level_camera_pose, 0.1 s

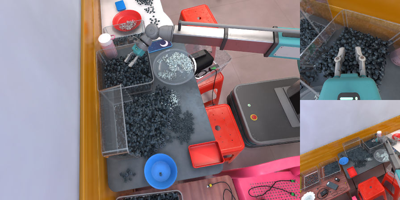R -185 733 554, -69 47 -54, -62 -1 78, 25. Camera 865, -9 91 41, 100 10 0
R454683388431547446438499578025

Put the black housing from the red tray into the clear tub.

R460680393428541444438499578025
